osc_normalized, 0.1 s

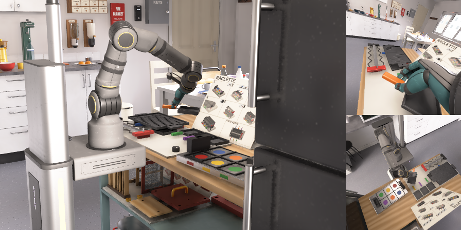R 383 29 1050, -31 35 -88, 72 69 2, 11, tips 13 28 105, 20 51 105, 6 52 106. Base. Camera -612 -1451 1409, 54 81 -22, 83 -56 0

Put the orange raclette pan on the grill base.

[0.035, -0.063, 0.034, 0.001, 0.000, -0.163, 1.00, 0.000, 0.000, 0.000, 0.001, 0.007, 0.005, 0.000, 0.000, 0.000, 0.000, 0.000, 0.000]
